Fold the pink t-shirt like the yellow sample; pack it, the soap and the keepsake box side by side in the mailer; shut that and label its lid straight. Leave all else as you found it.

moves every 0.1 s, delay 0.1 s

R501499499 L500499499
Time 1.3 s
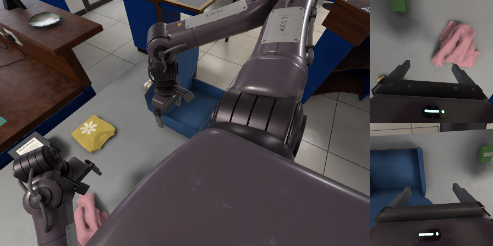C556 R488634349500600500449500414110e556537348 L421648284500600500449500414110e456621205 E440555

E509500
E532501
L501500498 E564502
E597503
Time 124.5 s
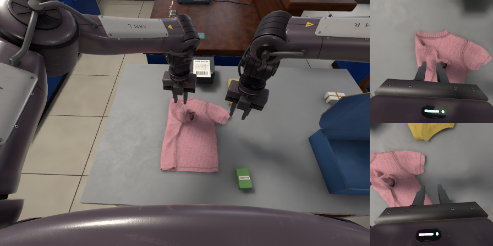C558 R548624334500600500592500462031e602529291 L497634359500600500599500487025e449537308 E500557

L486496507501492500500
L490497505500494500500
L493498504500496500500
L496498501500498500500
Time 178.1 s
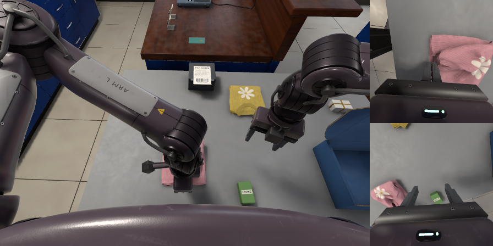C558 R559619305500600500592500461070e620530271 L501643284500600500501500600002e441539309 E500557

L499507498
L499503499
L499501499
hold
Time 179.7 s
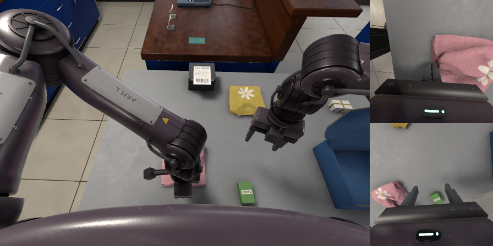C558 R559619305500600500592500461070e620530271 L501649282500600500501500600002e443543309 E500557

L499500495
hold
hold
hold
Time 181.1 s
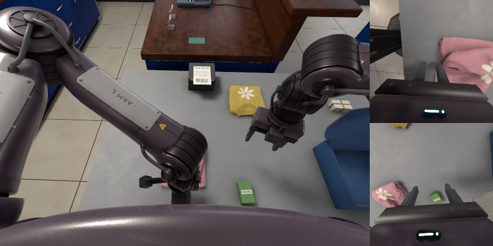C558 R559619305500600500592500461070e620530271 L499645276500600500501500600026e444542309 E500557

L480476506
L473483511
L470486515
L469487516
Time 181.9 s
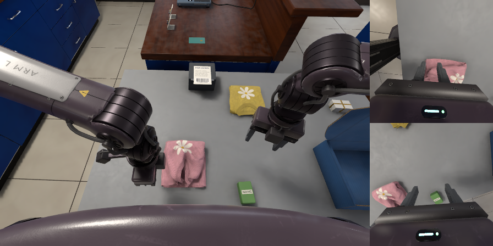C558 R559619305500600500592500461070e621530270 L477629287500600500501500600029e413529300 E500557

L482493508
L488495506
L494497503
hold
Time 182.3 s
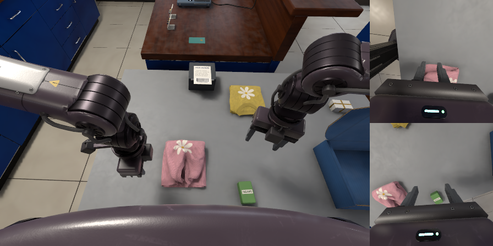C558 R559619305500600500592500461070e621530271 L470626290500600500501500600029e403527293 E500557

hold
hold
hold
L501500499501502500500
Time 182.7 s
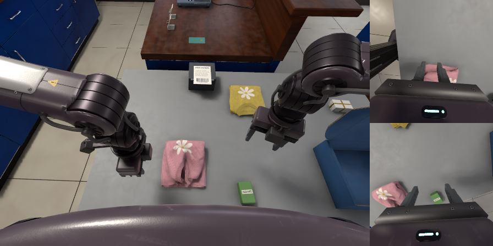C558 R559619305500600500592500461070e621530270 L470626290500600500501500600029e403527292 E500557

L502500499501504500500
L504500499500507500500
L506501499500510500496
L508501499500513500500
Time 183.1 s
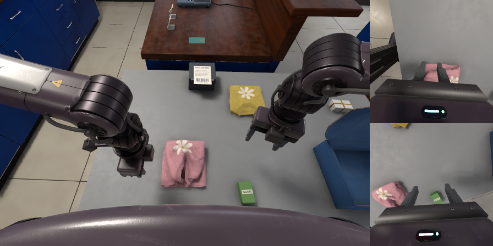C558 R559619305500600500592500461070e621530271 L471627290500600500507500600029e404527293 E500557

L508501499500514500494
L508501499500514500500
L508501498500514500497
L508502498500515500500
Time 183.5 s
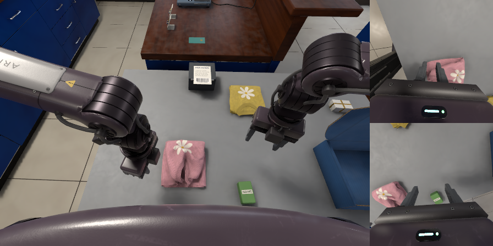C558 R559619305500600500592500461070e621530271 L475627290500600500530500596020e409527296 E500557

L508502498500515500500e511498506
L508501499500514499500e511497504
L508501499500514499495
L508501498500514500500
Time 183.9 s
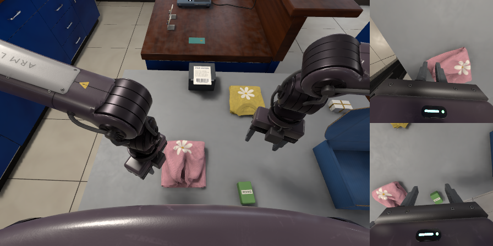C558 R559619305500600500592500461070e621530271 L479629290500600500550500586015e413526299 E500557

L508501498500514500500
L508502499500514500500
L508502499501515500495
L508501498501515500500
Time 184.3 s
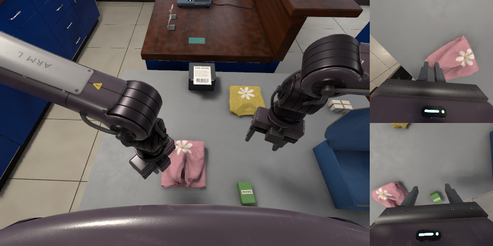C558 R559619305500600500592500461070e621530271 L482629290500600500566500575015e418526301 E500557

L508501498500514500500
L508501499500514500500
L508501499500514499500
L508501498500514499500e510496501
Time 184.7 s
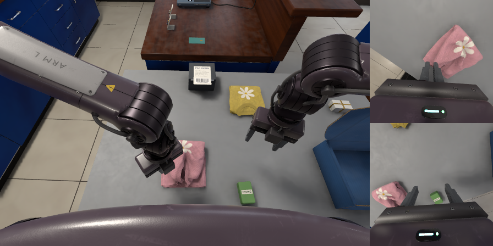C558 R559619305500600500592500461070e620530271 L486630290499600500581500558009e423526302 E500557

L508501498500514500497e512496502
L508501499500514500500
L508502499500515500490
L507502499500515500500
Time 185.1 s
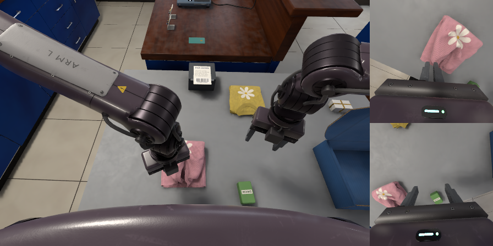C558 R559619305500600500592500461070e620530271 L491631289500600500593500537009e428525303 E500557

L508502498500514500500
L511506498500514500500
L514511498500514500500
L514514498500513500500
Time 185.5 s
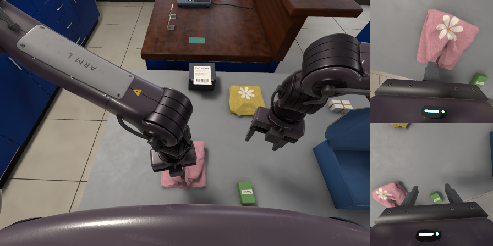C558 R559619305500600500592500461070e621530271 L495633289500600500599500515000e433525305 E500557

L513517498500512499500
L509522499501508499500
L503525499501504500500e515513504
L500522499
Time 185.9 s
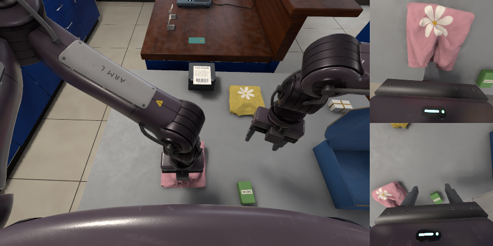C558 R559619305500600500592500461070e620530271 L500642289500600500600500500000e441530307 E500557

L499515499
L499508499
hold
hold
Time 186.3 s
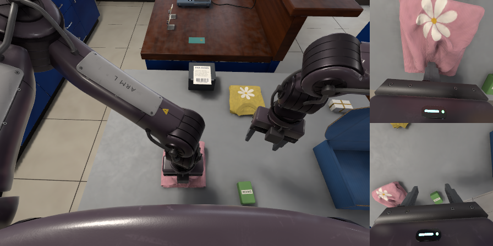C558 R559619305500600500592500461070e620530271 L500648289500600500600500500000e445534308 E500557

hold
hold
L499499499500500500510
hold
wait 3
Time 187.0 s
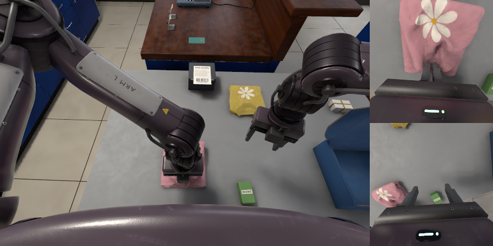C558 R559619305500600500592500461070e620530271 L500648289500600500600500500010e445534308 E500557

hold
L500500498500500499511
hold
L499500499500500500500
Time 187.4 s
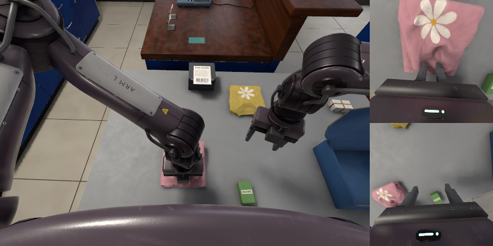C558 R559619305500600500592500461070e620530271 L501648288500600500600500500021e444534308 E500557

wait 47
L499499499500500500510
L499499498
hold
hold
L499500499
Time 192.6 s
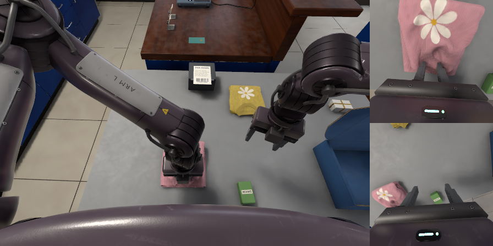C558 R559619305500600500592500461070e620530271 L500648288500600500600500500031e444534308 E500557

hold
L499500499500500500510
hold
hold
